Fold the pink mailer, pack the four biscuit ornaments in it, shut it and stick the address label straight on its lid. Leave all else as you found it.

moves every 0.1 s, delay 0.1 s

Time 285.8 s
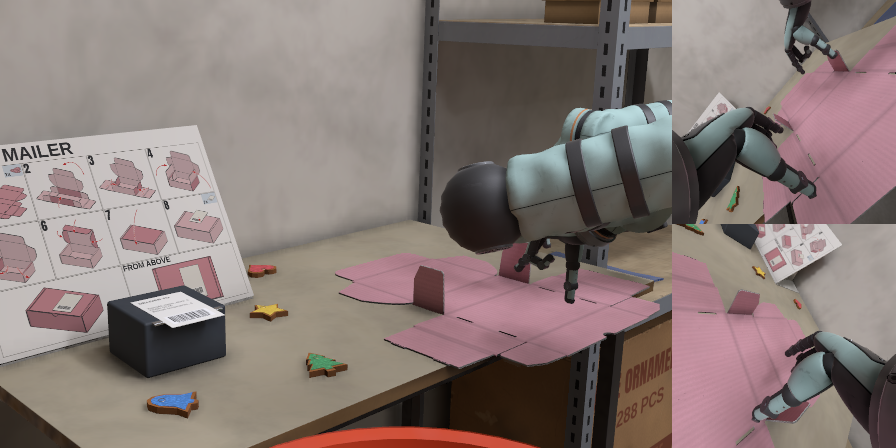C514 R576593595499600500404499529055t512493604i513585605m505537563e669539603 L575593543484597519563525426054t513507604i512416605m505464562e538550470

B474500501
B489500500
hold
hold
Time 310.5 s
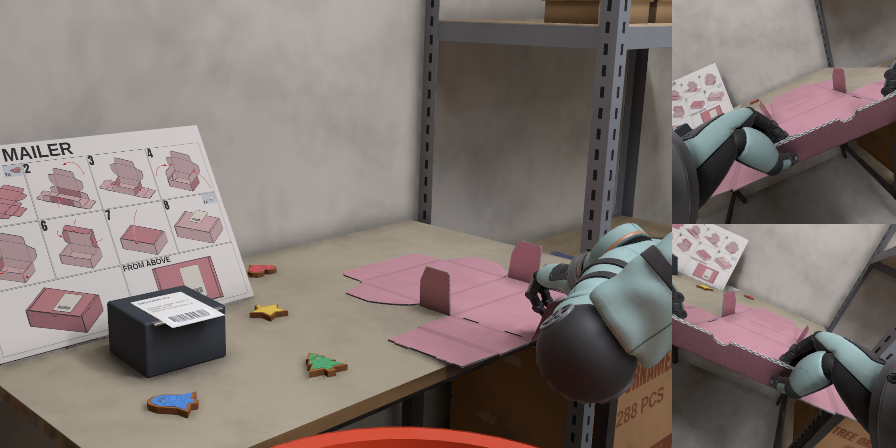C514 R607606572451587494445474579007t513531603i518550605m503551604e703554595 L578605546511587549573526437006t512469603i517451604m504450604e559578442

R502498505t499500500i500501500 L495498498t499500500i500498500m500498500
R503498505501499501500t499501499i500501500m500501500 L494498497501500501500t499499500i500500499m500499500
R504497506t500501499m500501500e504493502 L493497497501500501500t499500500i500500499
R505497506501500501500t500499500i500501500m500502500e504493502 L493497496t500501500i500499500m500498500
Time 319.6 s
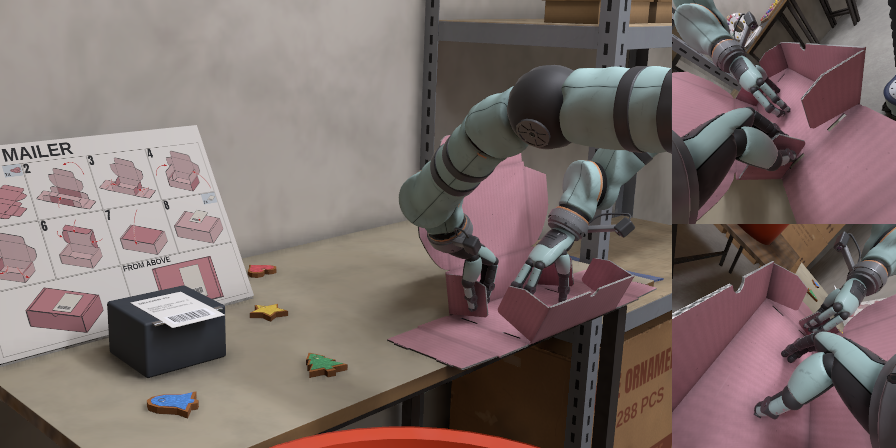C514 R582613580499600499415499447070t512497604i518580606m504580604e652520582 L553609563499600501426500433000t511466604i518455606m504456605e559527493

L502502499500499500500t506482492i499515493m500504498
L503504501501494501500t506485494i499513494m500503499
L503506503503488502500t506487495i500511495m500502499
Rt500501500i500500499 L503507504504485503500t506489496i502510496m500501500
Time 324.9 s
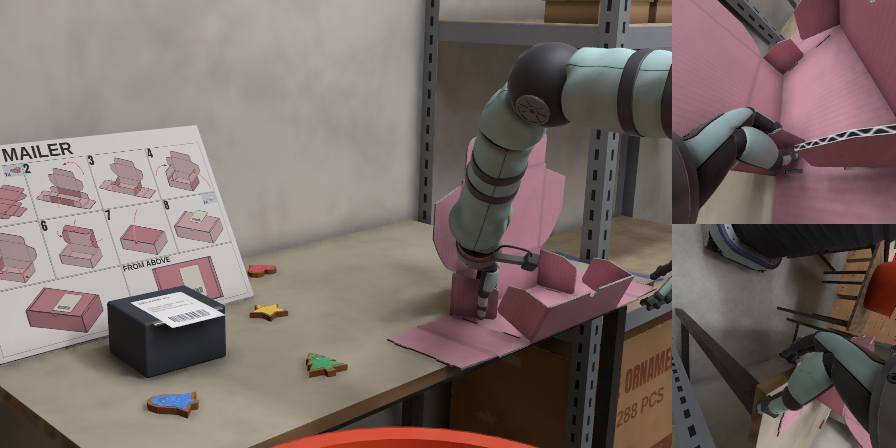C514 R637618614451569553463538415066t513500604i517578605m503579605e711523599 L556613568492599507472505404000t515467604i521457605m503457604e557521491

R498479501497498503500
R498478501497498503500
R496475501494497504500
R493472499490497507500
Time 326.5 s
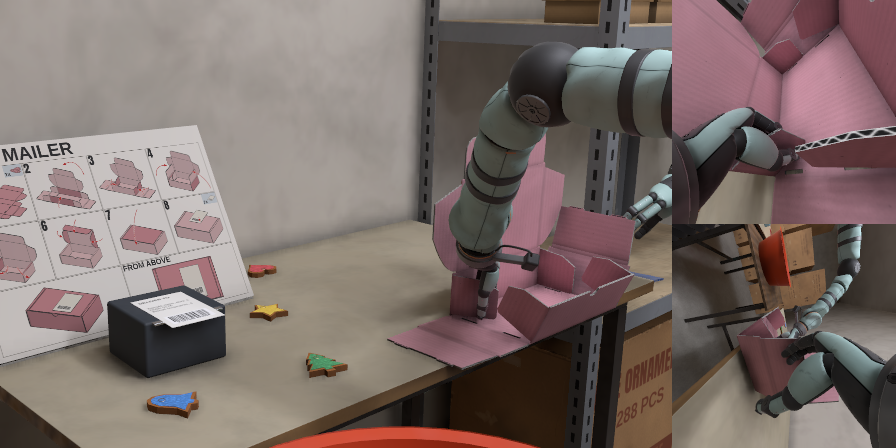C514 R623591604443581513440470425064t513500604i517578605m503575605e716520598 L556613568492599507472505404000t515467604i521458605m503457604e557521491

R488497491488514496500m499505500
R487498490489513495500t500499500i500501500m499507499
R486499489490513495500m500508499
R485501488490514494500m500509499
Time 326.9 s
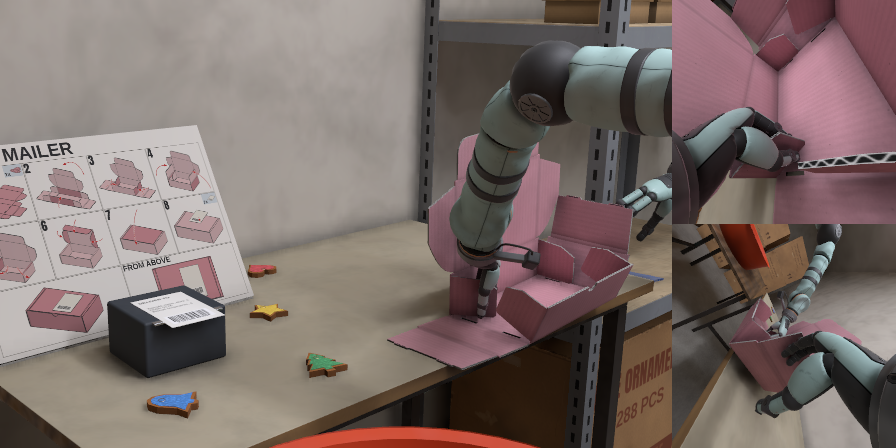C514 R620589601449585509426461446064t513500604i517578605m502575606e716520598 L556612569492599508473505404000t514469605i520459604m503458603e557521491

R486502487490514493500t500499500i500502500m501510499
R486502487491513494500i501503500m502510499
R489502491495508495500
Ri501500500
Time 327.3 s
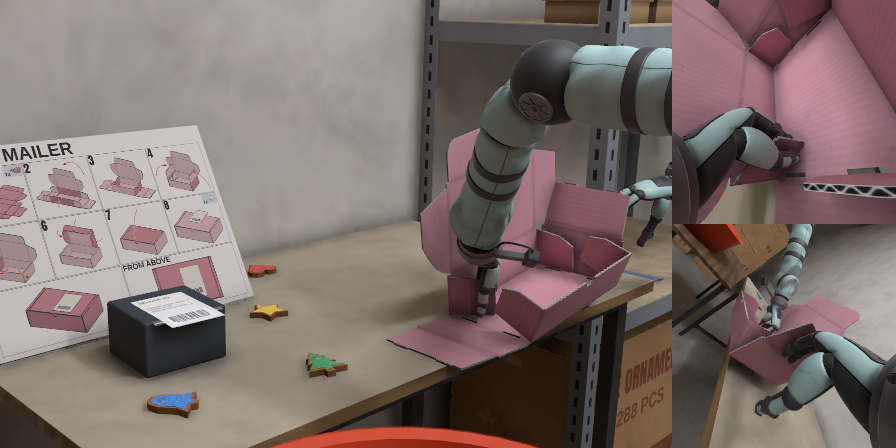C514 R617589596455589505414459469069t512499604i518580605m502582606e715521598 L556612569493599508473506404000t514470605i520461604m503460602e557521491

Ri500499500m503504499
Rm503503499
R495502499502498498500t500501500m502500499
R498502503506493500500m501498500
R501501507510488501500i500499500m501498500
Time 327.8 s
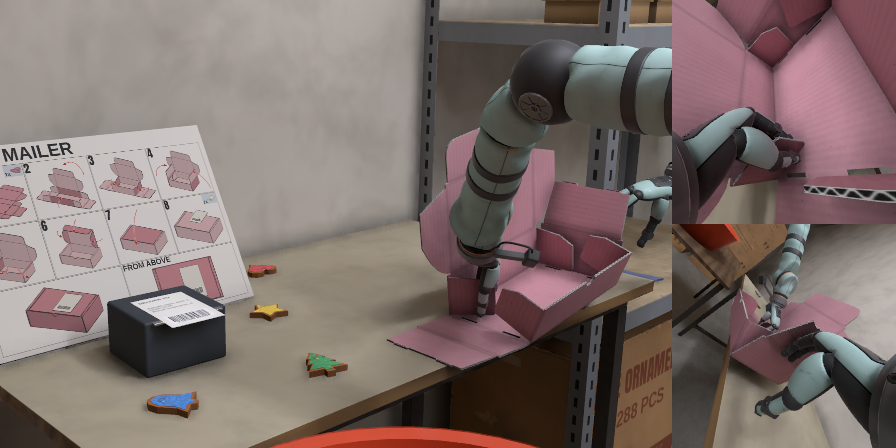C514 R617589596456590504414459469069t512499604i518580605m503582605e715521598 L556612569493599508473506404000t514470605i520461604m503460602e557521491

R504501508511486502500m501499500 L500520498500501500500
R505500509511486503500
R506501509511486503500m501502499e498496500
R506501509512486503500m501504499
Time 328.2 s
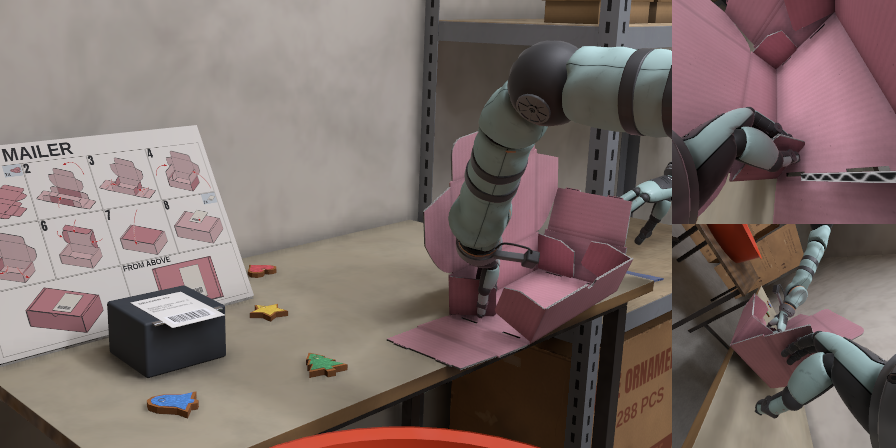C514 R619590600451587508423461449065t513500604i518579605m503576606e715520598 L556612569493599508473506404000t514469605i520460604m503459603e557521491

R505502508512487503500m501504499
R505503507512487503500m501505499
R506503507513487504500 L500516499
R507503507513488503500m501505499 L500515500
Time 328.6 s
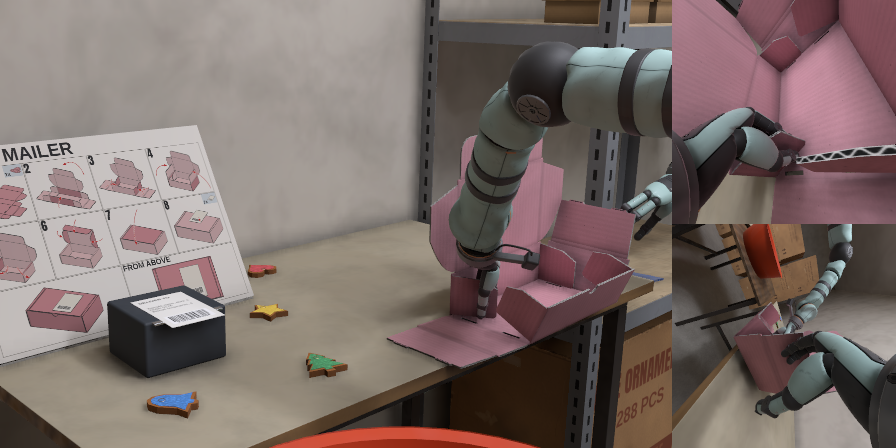C514 R622591604444582512438468429065t513500604i518579605m504577605e715520598 L556613568493599507473505404000t514468604i521459605m503458603e557521491

R507504506513489502500m500505500 L500512500
R508505506515490502500 L500509499
R509505506515491503500 L500506500
R509504505514492502500 L500504500
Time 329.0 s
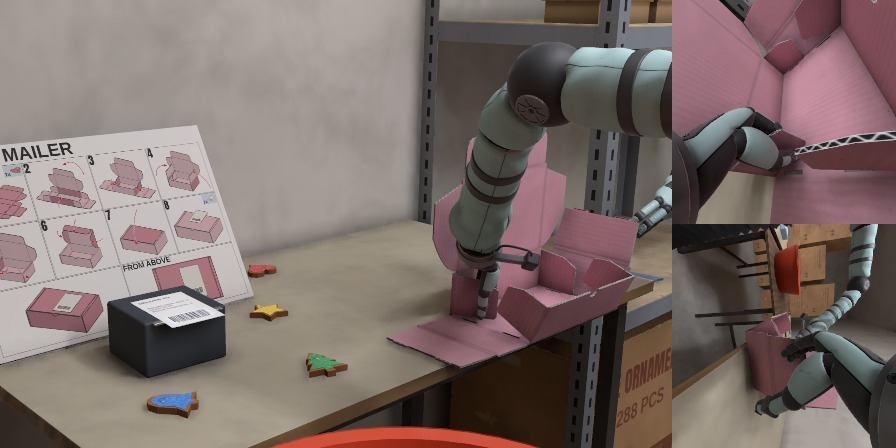C514 R625592607437576519452481414068t513500604i518579605m504581605e717520598 L556613568493599507472505404000t514468604i521458605m503457603e557521491

R506501502508495501500m499500500
Rm499499500 L500503499
hold
Rm500498500
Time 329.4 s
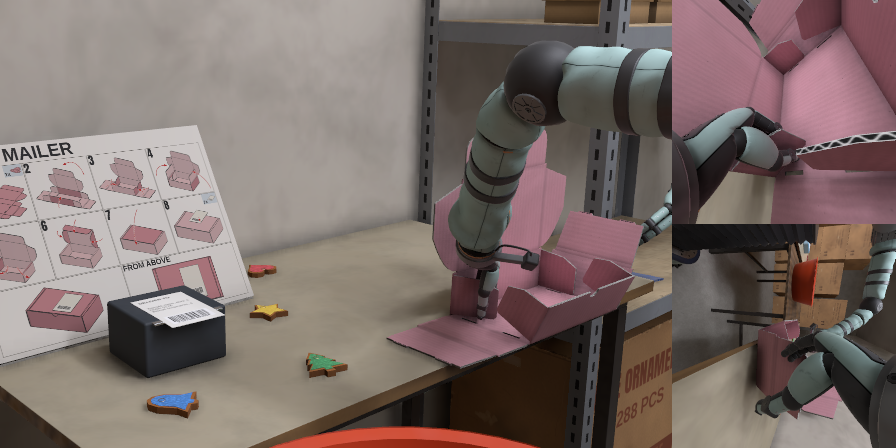C514 R628593609434571523459492409068t513500604i518579605m504581605e719520597 L556613569493599507472505404000t514468604i521458605m503457603e557520491

hold
Rm500498500
R500499498
R501499497
hold
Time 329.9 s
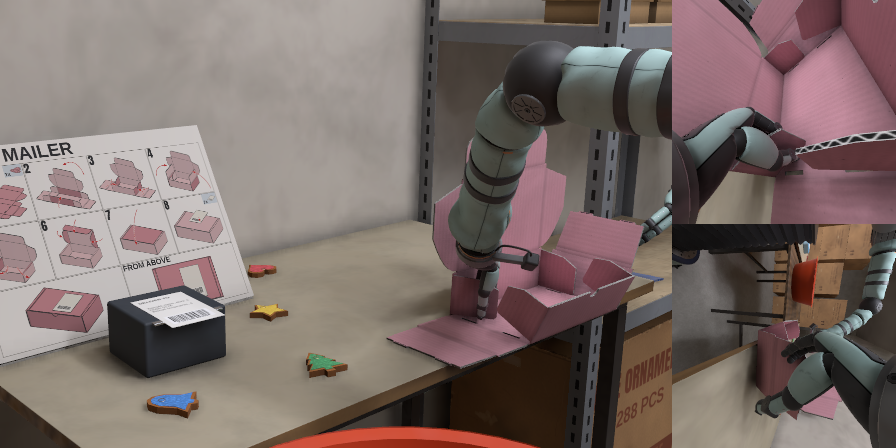C514 R628593608434571523459492409066t513500604i518579605m504578605e719520597 L556613568493599508472505404000t515468604i521458605m503457603e557520491

hold
L502504499502500506500
R499499499501500500500 L503503499504500512500
L503504498504500514500
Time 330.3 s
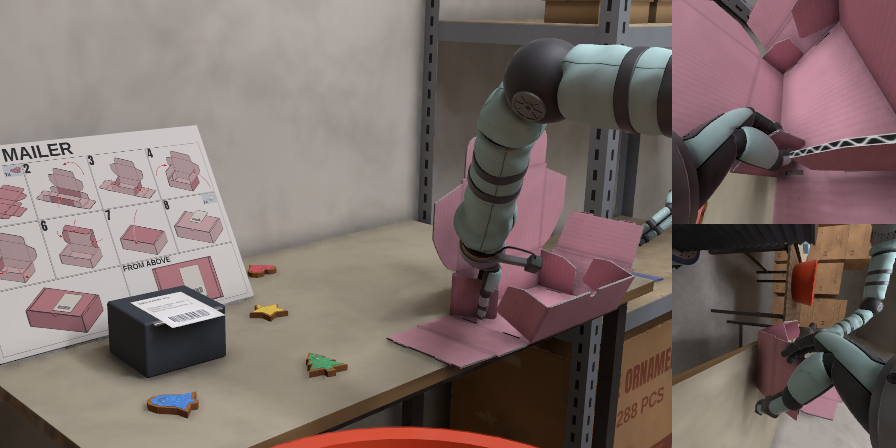C514 R628593608434571523459492409066t513500604i518579605m504578605e720520597 L556613568486599510472505404000t515468604i521458605m503457603e557520491

Rm500500501 L504504498504500514500
L504504498504501515500
L504505498503501514500
Rm500501500 L502505498502500508500
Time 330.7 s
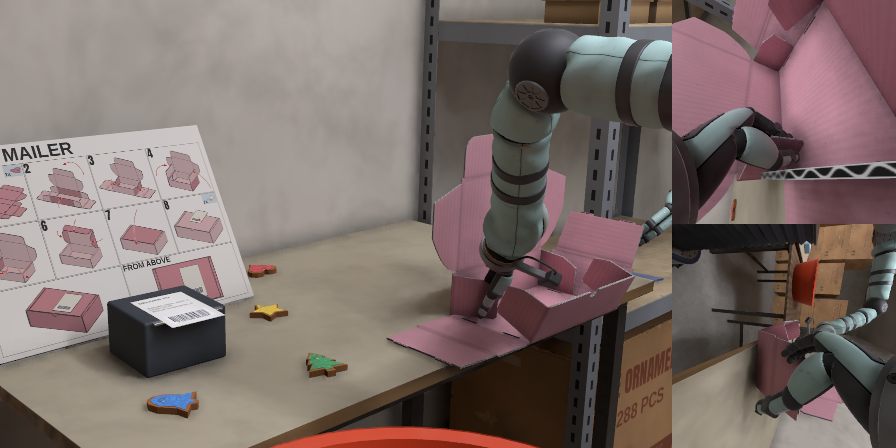C514 R628593608434571523459492409066t513500604i518579605m504578606e720520597 L557613568468593515471506404000t514469605i521459605m503458603e558517492

hold
hold
L499505499497501494500
L498505499495501487500
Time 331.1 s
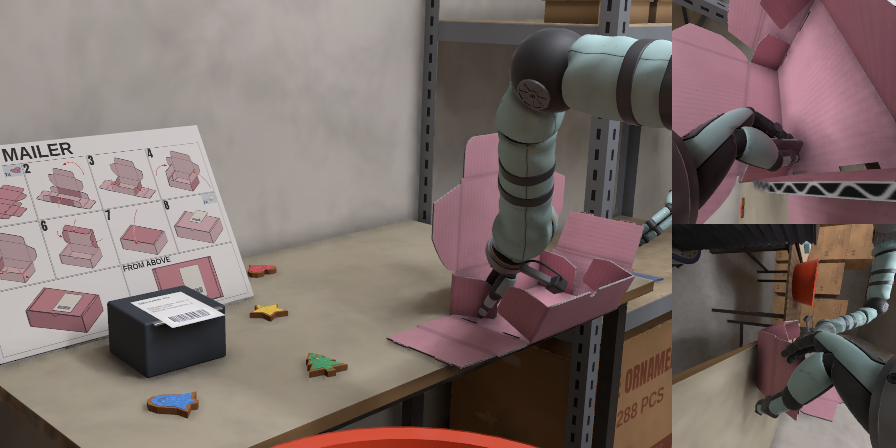C514 R628593608434571523459492409066t513500604i518579605m504579606e720520597 L557612568463591517471505405000t514469605i521459604m503458603e559517493

Rm499501499 L497506499495500484500
L497506499495500483500
L496506500494500484500
L496506501493500485500
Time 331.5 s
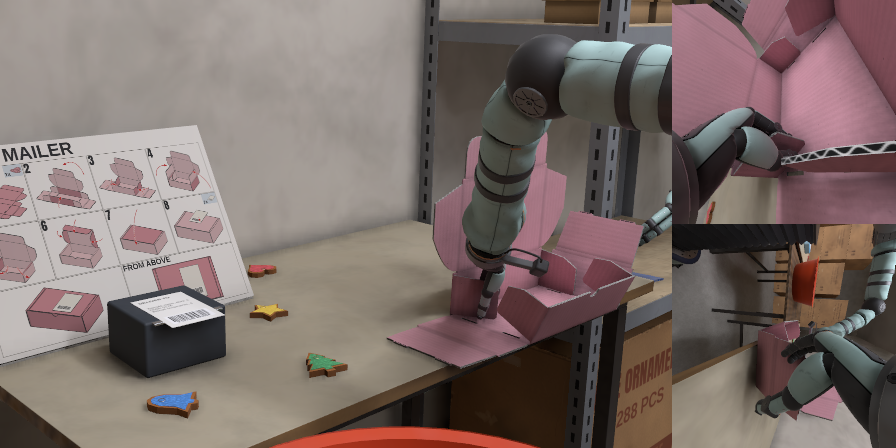C514 R628593608434571523459492409067t513500604i518579605m503579605e720520597 L556613568486599509472505404000t513468604i521458605m503458603e557519491

L497506501492500488500
Rm501500500 L498506501491500491500
L498506501492500493500
L499505500494500494500e505516507
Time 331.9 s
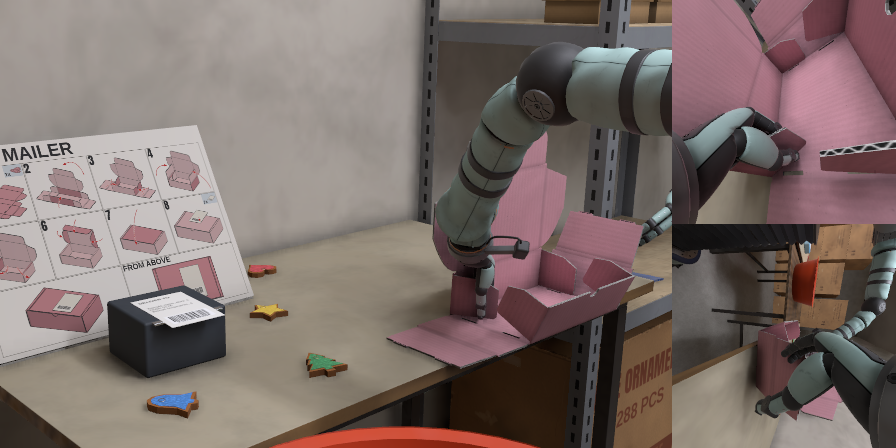C514 R628593608434571523459492409067t513500604i518579605m503579605e719520597 L556613569501600498472499404000t515468604i521458605m503458603e561521495

L499505499497500496500
hold
hold
L499506500496500497500
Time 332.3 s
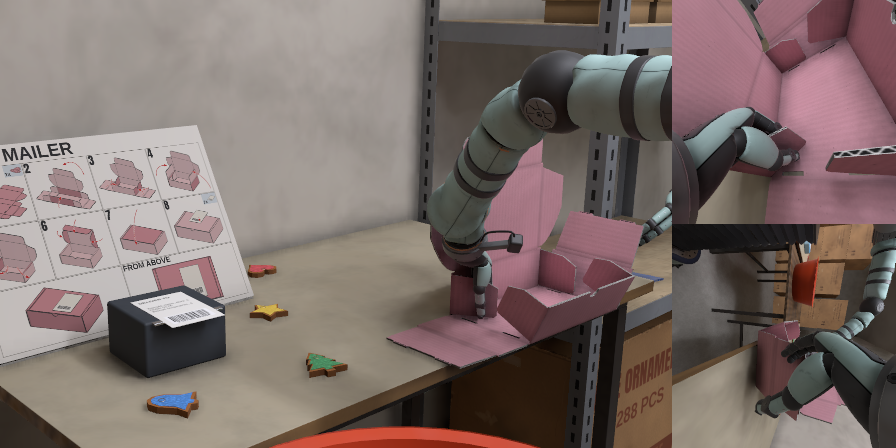C514 R628593608434571523459492409067t513500604i518579605m504579605e719520597 L556613569507600493472495404000t515468604i521458605m503458603e562523497

Rm500499500 L499506500494500495500
L499506499495500496500
L499507499
hold
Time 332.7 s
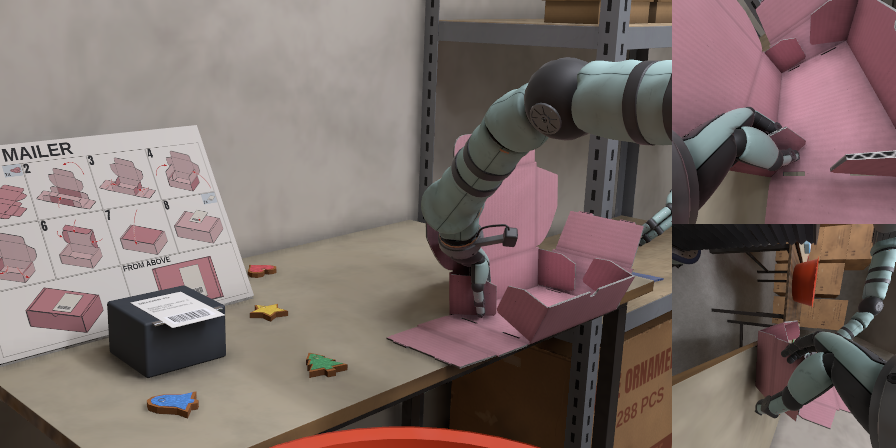C514 R628593608434571523459492409066t513500604i518579605m504578605e719520597 L556613569511599488472492404000t515468604i521458605m503458603e564525498

hold
R494497498493504499500m500501500
R490495496487508497500
R489495495486509497500
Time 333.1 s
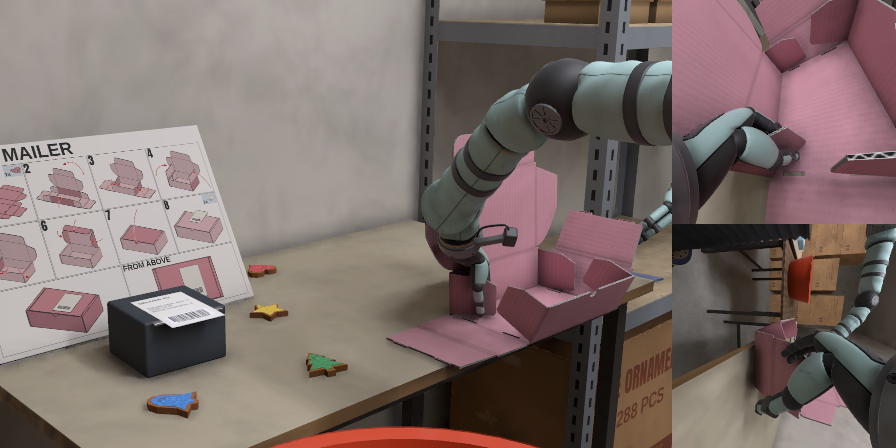C514 R627592607436574521455486412066t513500604i518579605m504578605e719520598 L556613569511599488472492404000t515468604i521458605m503458603e564526499

R488495494486509497500
R489495493486510497500m499501500
R490495493487512497500
R491496492488512496500
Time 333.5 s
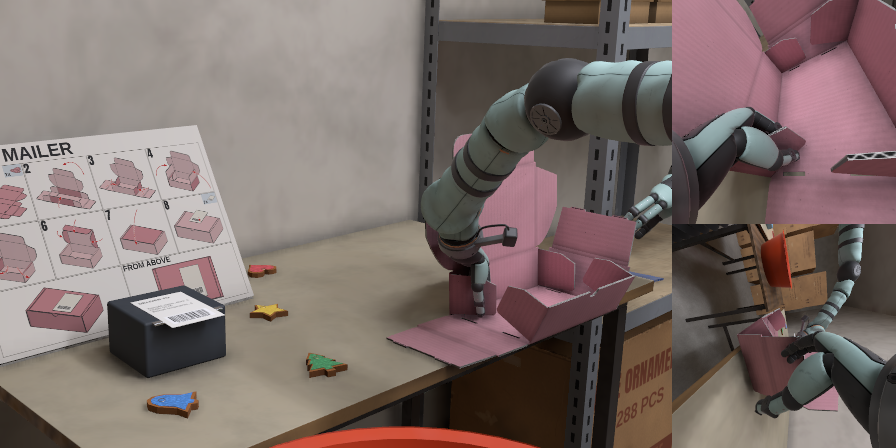C514 R623591604442580514442471424066t513500604i518579605m503578605e716520598 L556613569511599489472492404000t515468604i521458605m503458603e564526498

R491497492489512496500
R491497492489513496500 L500508498499500500500
R491497491489513496500i500501500m500502500 L500508498501500501500e496506496
R491498490490513496500 L500508497502500502500e494505494
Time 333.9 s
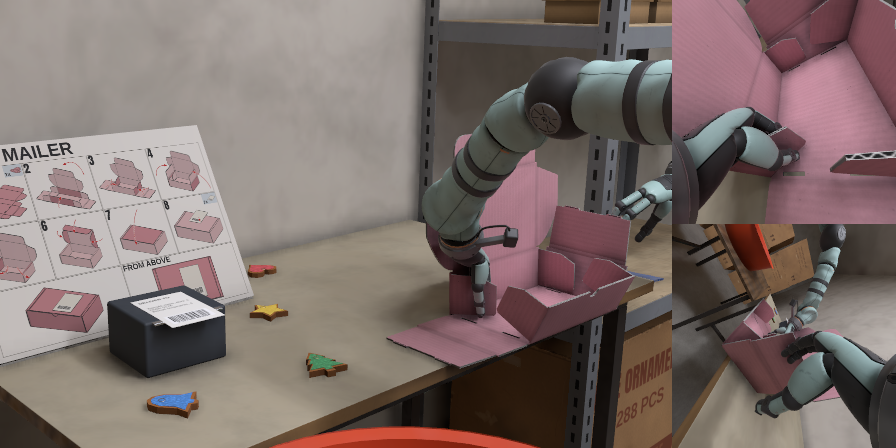C514 R620590601449586510426463443066t513500604i518579605m503578605e716519598 L556613569510599490472493404000t515468604i521458605m503458603e564525498

R491499490491513496500t500499500m500503500 L500508497503500503500e495503494
R492499490491513496500 L500508497504500504500e494503494
R493499490492511497500m500501500 L501508497505500505500
R495499494495506498500m500499500 L502510496508500507500
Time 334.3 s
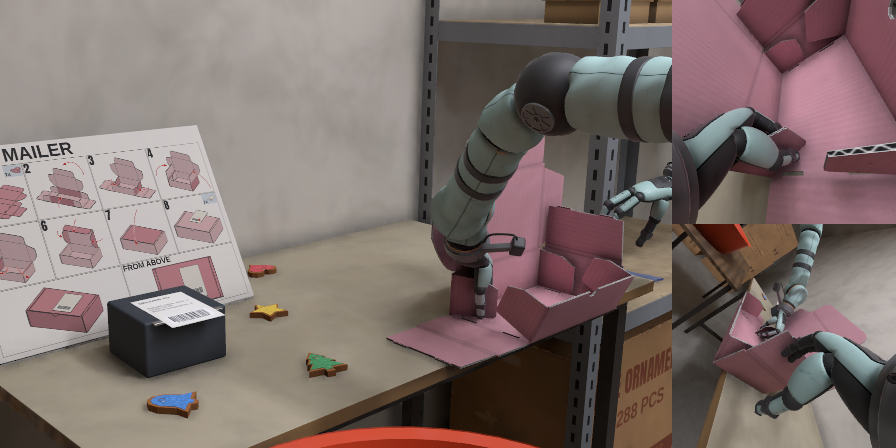C514 R617590596456590506415461465068t512499604i518579605m503581605e715519598 L556613569503600497472498404000t515468604i521458605m503458603e560524495

L502511496510500509500
Ri500502500 L502512497507501506500
L501512498502501502500
hold
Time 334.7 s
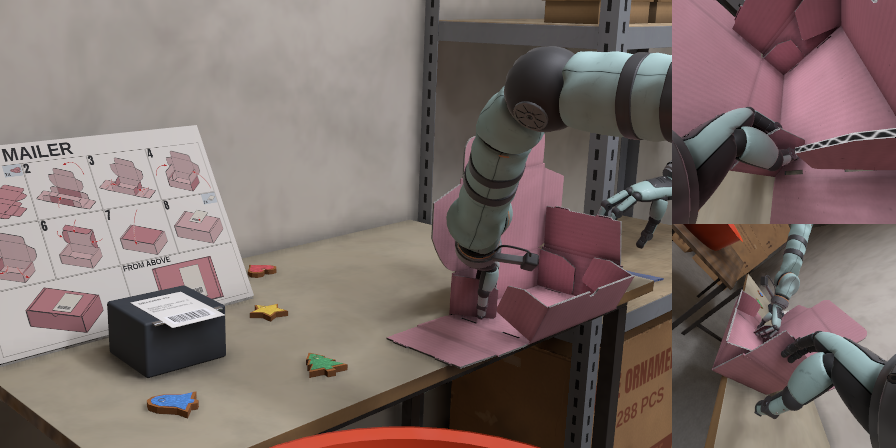C514 R616590595458590505413461469068t512499604i518579605m503580605e715519598 L556613569493599508472506404000t515467604i521457605m503456604e556522490

Ri500503500
hold
hold
R498499500
R497499501
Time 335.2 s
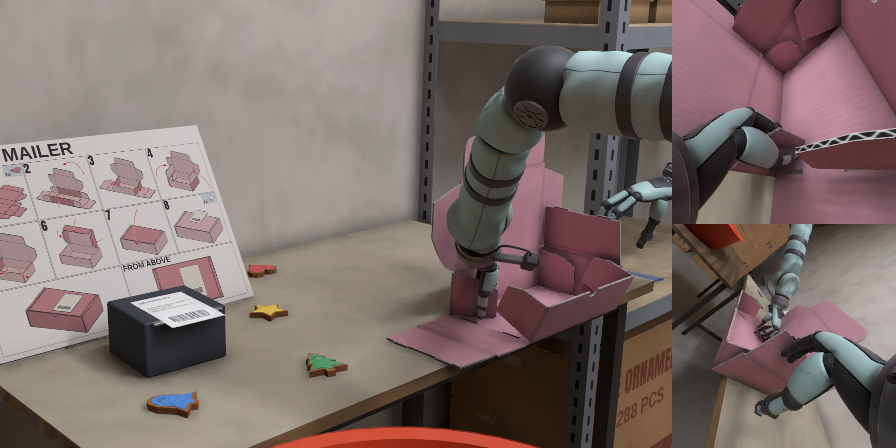C514 R616590595457590505413461468069t512499604i518580606m503580605e715520598 L556613569493599507472505404000t515467604i521457605m503456604e556522490

Ri500502499
hold
hold
hold
R498499496496507499500t500499500i500503499m500501500
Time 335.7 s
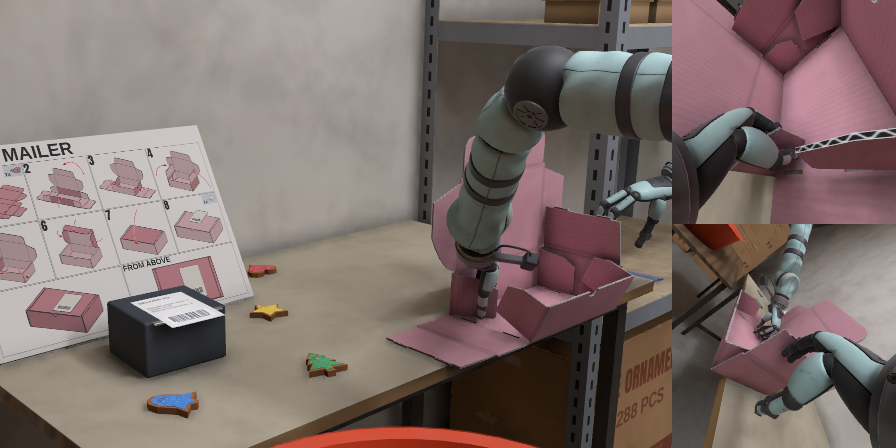C514 R616590595457590505413461468069t512499604i518580605m503580605e714519598 L556613569493599507472505404000t515467604i521457605m503456604e556522490

R496500492491513499500t500498500i500504499m500502500
R495500491489514499500i500504500
R495500491489515498500i500504500
R495500491490515498500t500499500i500505500m500501500
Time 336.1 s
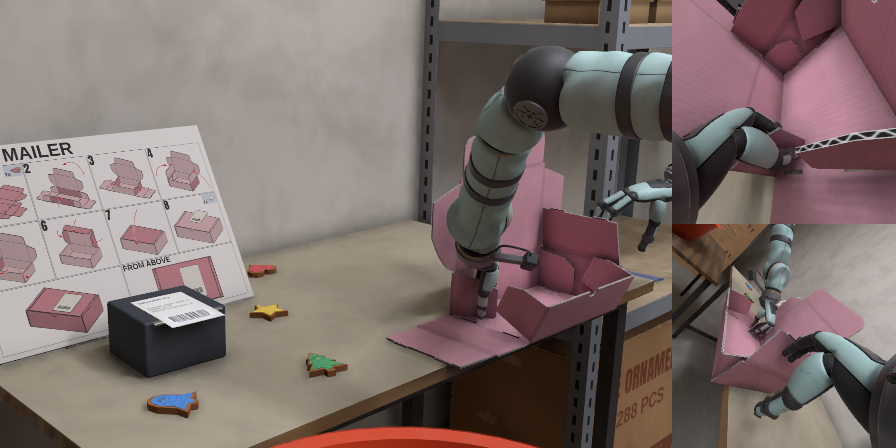C514 R615590593459591501409460487072t512497604i517581605m503582605e717524598 L556613569493599507472505404000t515467604i521457605m503456604e556522490

R495500491490515499500t500498500i501505499m500502500
R495501491489515499500
R495501491490514499500
R494502489492514500500i501503500
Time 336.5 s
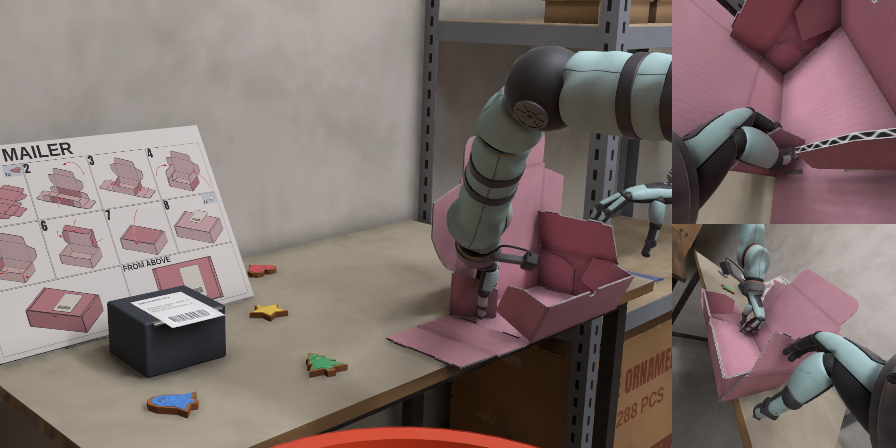C514 R613590589461592496408462511076t512495604i517585605m503583605e719534597 L556613569493599507472505404000t515467604i521457605m503456604e556522490

R494504488495514503500
R493507487500514507500i501501500
R492509486504513509500
R491509486505513509500i502498500
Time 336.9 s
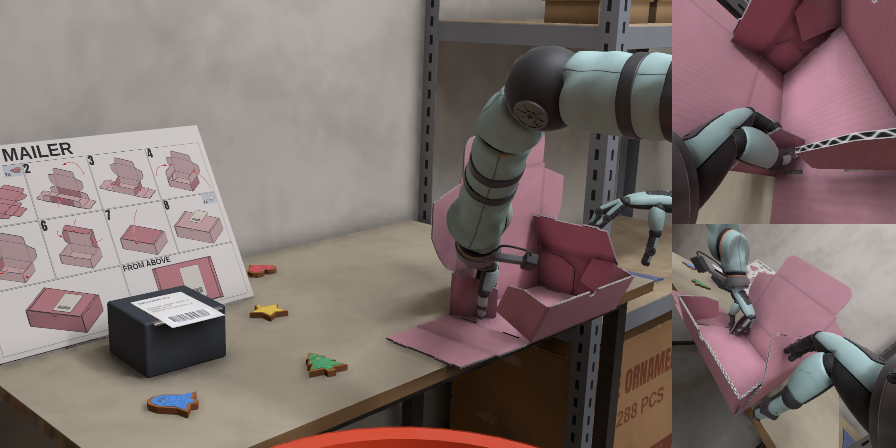C514 R611592584456590497416460537078t512495604i517588605m503584605e720548594 L556613569493599507472505404000t515467604i521457605m503456604e556522490

R490509488504511508500
R486508495502505502500i503496501
R482507502500499496500
R481508505499496492500i502497501
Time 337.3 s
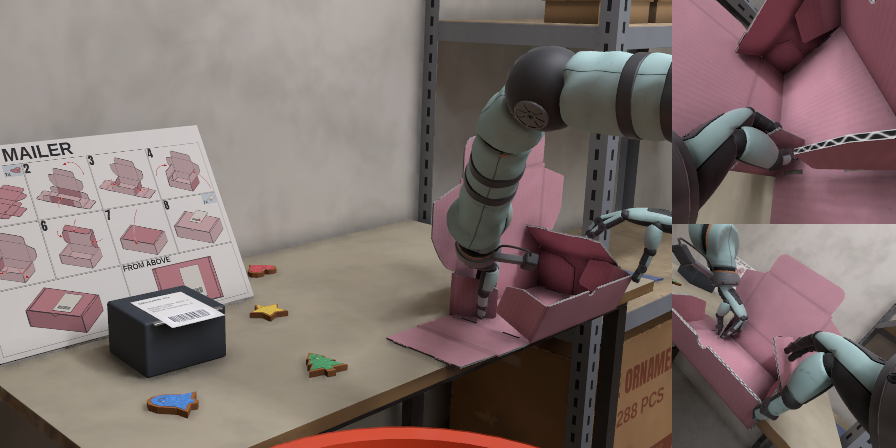C514 R607595580448585509427451547078t512494604i518586604m503584605e717565588 L556613569493599507472505404000t515467604i521457605m503456604e556522490

R483509505499495489500t501501501i501498501
R486510505497494486500
R489509504496495484500
R492508503496498483500i499500500
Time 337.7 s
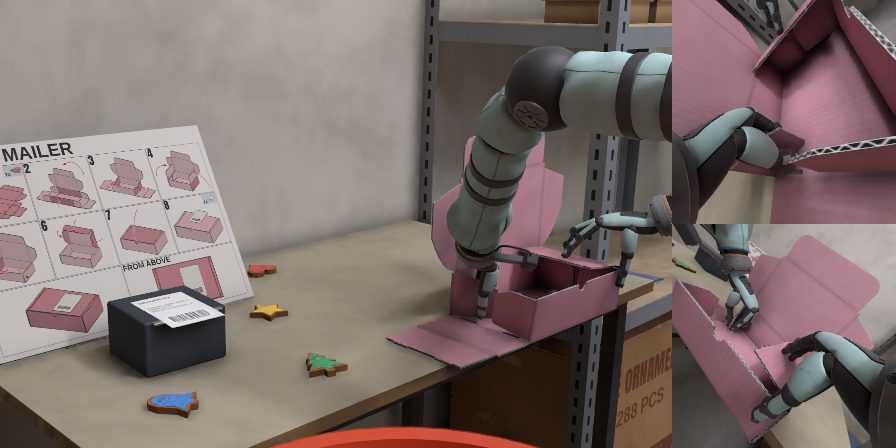C514 R601599581459591505419461543079t513493604i519584606m503584605e707559592 L556613569493599507472505404000t515467604i521457605m503456604e557522490

R494507502496501482500t500502501m501500501
R496507503496503482500e473480506
R498507503496504483500t499504501i499501500
R500508504497505484500t500508502i499497500m499497500
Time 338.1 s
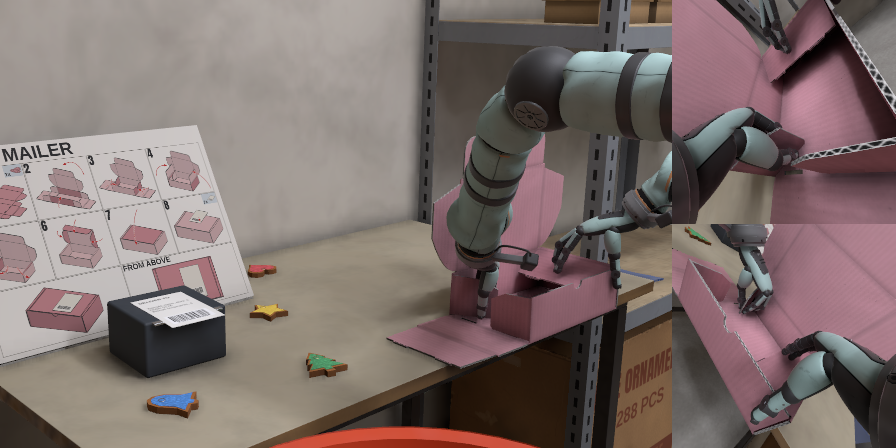C514 R599602582483599498411486544080t513492604i519583606m504585605e696550596 L556613569493599508472505404000t515467604i521457605m503456604e557522491

R502509505498503487500t500519504i499489502m499493501
R506508506500495491500t500531503i499482502m499488500
R509508506502486496500t499531502i499484501m499488500
R510507506502482499500t498521501i500493500m499492500
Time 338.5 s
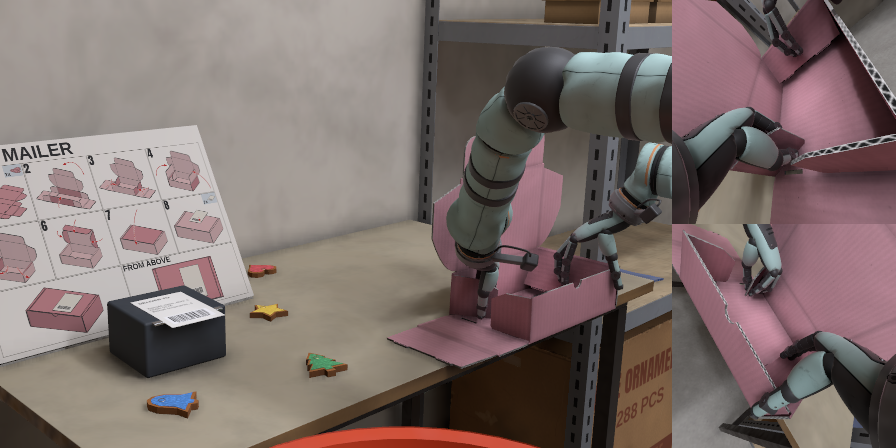C514 R601605583504600495411506545067t515499606i517574608m504583606e690546596 L556613569493599508472506404000t515466604i521457605m503456604e556522491

R509505505501482500500t497506499i500501499
R507503505500482500500t497504497i501499498m499490500
R506502505500482501500t496499498i500500498m500492500
R505501506500482501500t496497498i500501498
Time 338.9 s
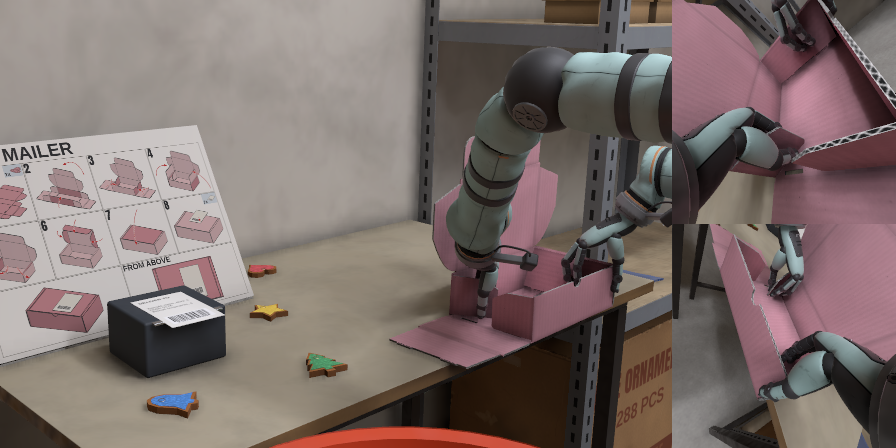C514 R604607584505600499403506523045t517515607i517567607m504578605e695545597 L556613569493599508473506404000t515466604i521456605m503456604e556522490

R503501507500482501500t497505499i500495500m500489500
R501501507500483501500t499504500i500498500m499497500
R499501506500485501500t502499501i500504501m499506500
R498501504501488501500t503494501i500508501m500509500
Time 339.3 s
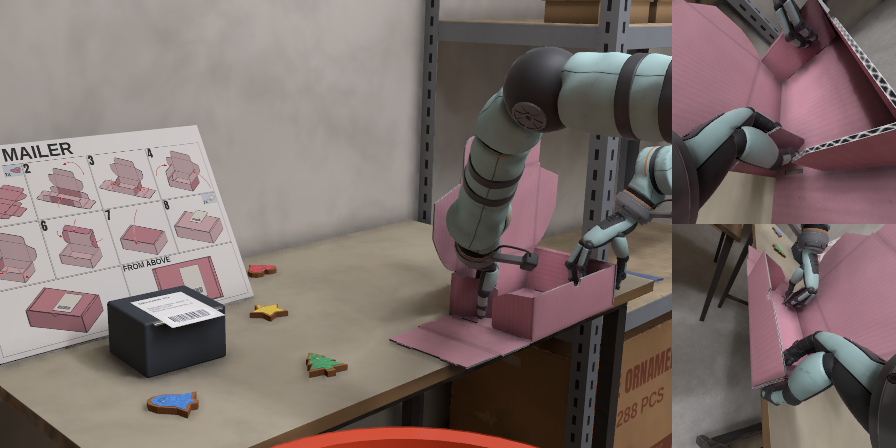C514 R606607587504600500400504492038t515516605i517563606m504571606e697543598 L556613569493599508473506404000t515466604i521456605m503456604e556522490

R497501503501490500500t501490500i500510500m500510500
R498501502501494500500t498486499i500514499m500514499
R499500501t497488499i500513498m499514498
Rt497493499i500510498m499511498
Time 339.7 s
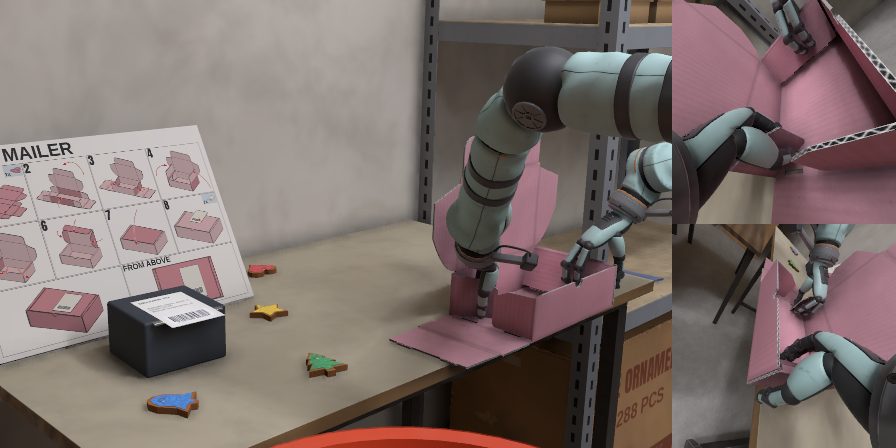C514 R605608588502600502403503477061t516506606i518576606m504584606e696543598 L556613569493599508473506404000t515466604i521456605m503456604e556522490

Rm499505499
Ri500501500m500498501
Rt499499500i500498500m500495501
R500500500i500497501m500494501
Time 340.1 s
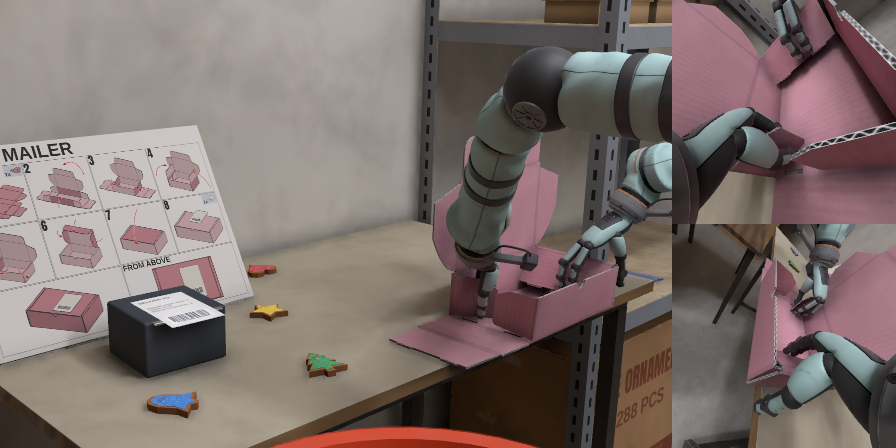C514 R605608588502600502403503477078t514499605i518586604m503594604e696543598 L556613569493599508473506404000t515466604i521456605m503456604e556522490

R501501500t499500500i500496501
Ri500496501m500495501
Rm500495501
Ri500497500
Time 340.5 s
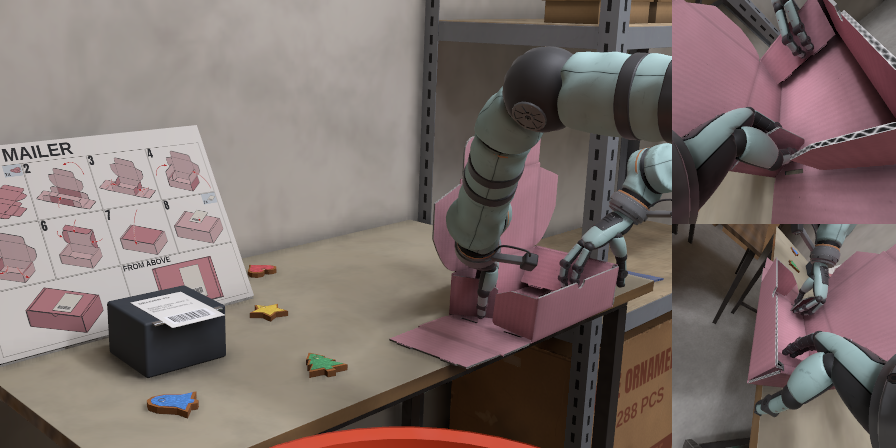C514 R605608588502600502403503477075t513499605i518582605m503591605e696543598 L556613569493599508473506404000t515466604i521456605m503456604e556522490

Ri500497500
R499500501500497500500i500498500m500499500
R497500502501493500500t500507501i500495501m500497501
R496500502501491500500m500498500
